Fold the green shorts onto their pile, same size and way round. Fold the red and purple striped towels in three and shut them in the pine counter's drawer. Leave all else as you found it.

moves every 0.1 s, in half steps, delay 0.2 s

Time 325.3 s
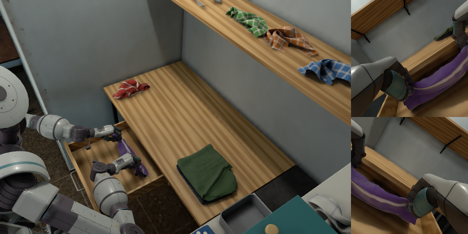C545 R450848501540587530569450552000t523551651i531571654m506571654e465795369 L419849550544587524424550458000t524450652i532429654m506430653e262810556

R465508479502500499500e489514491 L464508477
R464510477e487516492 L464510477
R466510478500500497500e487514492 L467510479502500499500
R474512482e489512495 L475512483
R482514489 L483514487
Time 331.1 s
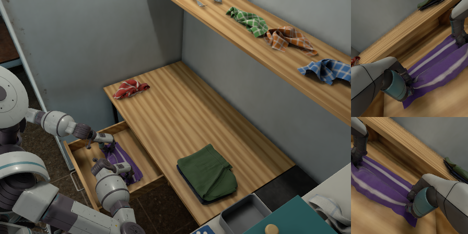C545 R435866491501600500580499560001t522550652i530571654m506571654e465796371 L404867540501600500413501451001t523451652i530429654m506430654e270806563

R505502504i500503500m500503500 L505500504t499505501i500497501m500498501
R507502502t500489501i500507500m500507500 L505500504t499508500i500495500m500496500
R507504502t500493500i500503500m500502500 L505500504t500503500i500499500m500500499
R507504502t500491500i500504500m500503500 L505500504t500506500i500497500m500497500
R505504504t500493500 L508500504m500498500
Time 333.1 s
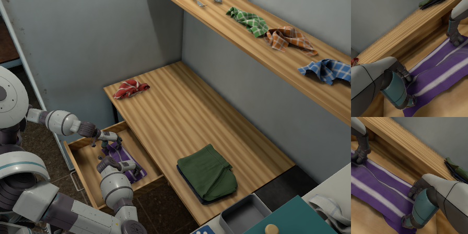C545 R441867495500600500580500560065t522514653i530598654m506600654e466795373 L409868544500600500413500451051t521478653i530406655m506406654e274808564

Rt500505500i500498500m500499500 Lt500505500i500496500
Rt500512500i500494500m500496500 Lt500500501i500498500
Rt501519498i500490499m500494499 Lt500496501i500500499
Rt501519498i500490499m500493499 Li500501500
Rt500511499m500494500 Lt501491500i500505500m500503500
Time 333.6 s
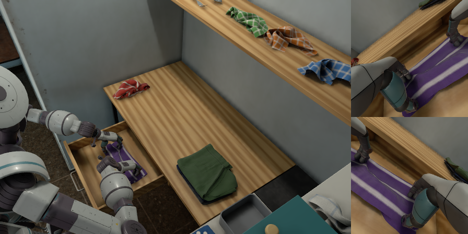C545 R441867495500600500580500560059t522519653i530595654m506601654e466795373 L410867544501600500413501452066t521487653i530400655m506401654e274808564

Rt500503500m500495500 Lt501486498i500508499m500505499
Ri500498500m500496500 Lt501486498i500509499m500506499
R500504500i500498500m500497500 Lt500490499i500507500m500506500
Lt500496500i500505500m500505500
Rt499498501 Lt499511501i500493501m500495501
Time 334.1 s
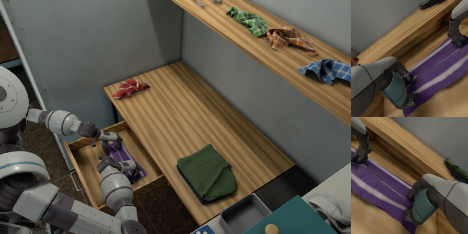C545 R442867495501600500580499560037t522532652i530586654m506592654e466795373 L410867544501600500413501451043t522472652i530409653m506406654e274808564

Ri500500501m500499501 Lt499514501i500489501m500492501
Rt499497501
Rm500499500 Li500496500m500497500
Rm500498500
hold
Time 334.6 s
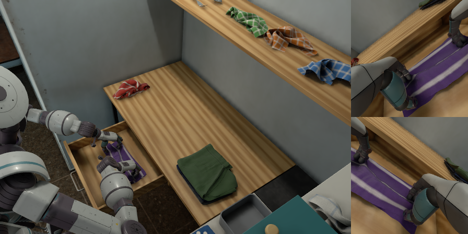C545 R442867495501600500580499560036t522531652i530585654m506591655e466795373 L410867544501600500413501451060t521482653i530401655m506402655e274808564

R499504498502500496500 L500502500502500496500
R496502498505500494500 L498502501502500493500
R496504498505500494500 L497502500504500492500
R498504497504500492500t500497501i500503500m500499500 L499504498504500495500
R499506498t500492501i500506500m500502500 L499506498502500496500
Rt500487501i500509500m500506500 L500506500
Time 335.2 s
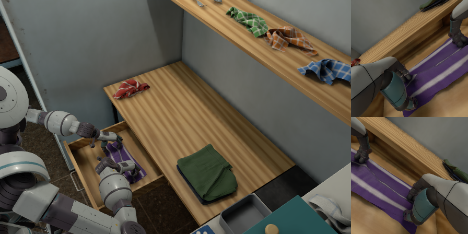C545 R441866495503600503580496560036t522531652i530585655m506589655e465796372 L410867544504600502413504452062t521484653i530401655m506401655e272808563

Rt499481501i500510500m500509500
Rt500480500i500508500m500508500 Lt501500500
R499506498t500482500
Rt500486500 L499506498
R495506496 L495506496
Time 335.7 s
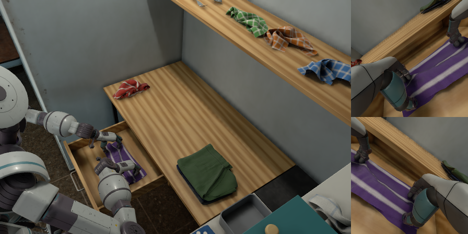C545 R441866495506600504580493560057t521520653i530597655m506597655e465796372 L409867544506600503413506452062t521483653i530401655m506401655e272808562

R490506493t500495500 L491506494
R483506487t501498500 L485506489t502501501
R479506485t501499500 L479506485
R477506485t501500500 L478508486t502503501
R478508486t501502501 L478508486t501504501
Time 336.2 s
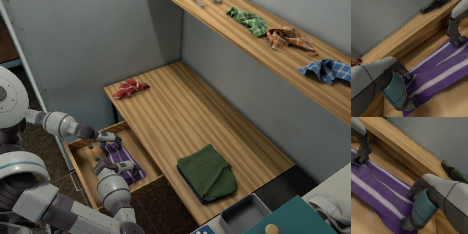C545 R440866494505600504580494560069t521510653i530599655m506599655e465797371 L408867543506600503413507452059t521481653i530401655m506401655e270807562

R479508485t501502501 L478508486t501505500
R479508485t501501501 L479508485t501506500
R478508486t500499500 L479508485t501507500
R477508485 L477508485
R477508485 L478508486t500506500
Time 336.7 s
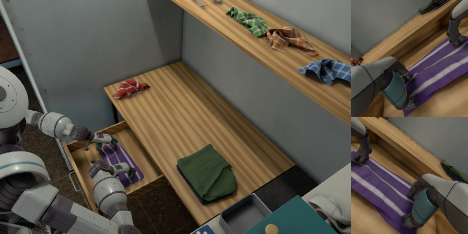C545 R434866490505600504580493560062t522517653i530599655m506599655e463799369 L402867539506600503413507452059t522481653i530401655m506401655e266806561

R479508485t500495500 L478508486
R479508485 L478508486
R477508485t500494501 L478508486
R477508485 L478508486
R478508486t500494501 L477508485
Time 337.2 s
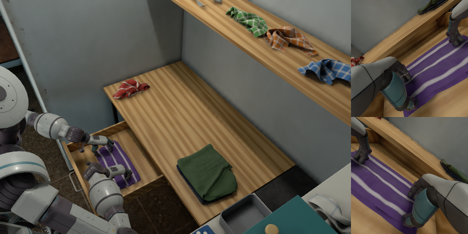C545 R429866486505600504580493560060t521519653i530599655m506599655e461801367 L397867536506600503413506452062t522484653i530401655m506401655e261804560

R478508486 L479508485
R477508485t500494500 L479508485t500504501
R477508485t501494500 L478508486
R477508485 L477508485
R477508485 L477508485t500504500
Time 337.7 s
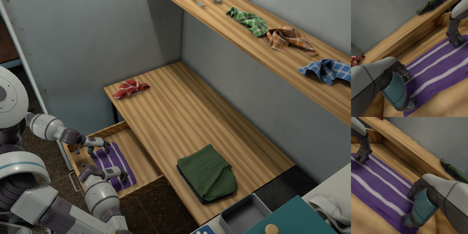C545 R424866483505600504580493560062t521517654i530599655m506599655e459803365 L392867532506600503413507451062t522484653i530401655m506401655e257803559

R478508486 L478508486
R478508486 L479508485
R479508485t501496500 L479508485
R483508487 L483508490
R487506492 L487508492
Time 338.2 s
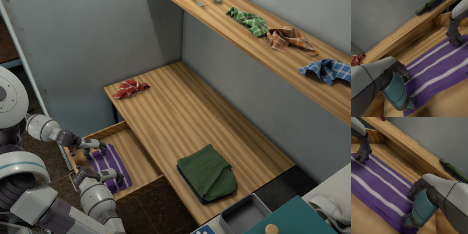C545 R418866479505600504580493560063t521516653i530599655m506599655e457805364 L386867528506600503413506451062t521484653i530401655m506401655e252801558

hold
hold
Lt501503500
Rt500497500
R497506500 L496508498
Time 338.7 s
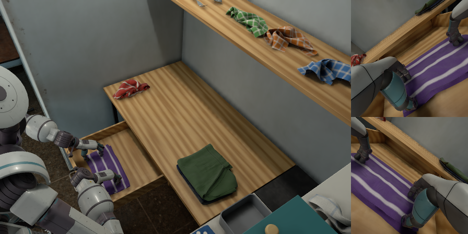C545 R415866478505600504580494560063t521516653i530599655m506599655e455806363 L383867527506600503413506451062t521484653i530401655m506401655e250800558

R495506496 L492506496
R491506494 L489506491
R488506494t501497500 L487506489
R487506492 L485506489
R489506491 L486508491
R490506493t500497500 L486508491
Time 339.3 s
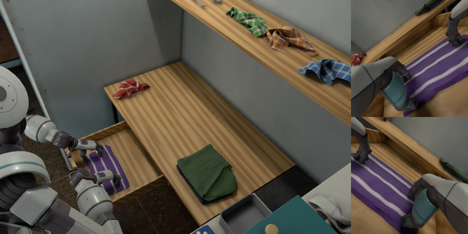C545 R414866477505600504580493560063t521516653i530599655m506599655e455807362 L382867526506600503413506451062t521483653i530401655m506401655e249799557

R491506494 L486508491
R489506495 L487508492
Rt500497501
hold
L497506500
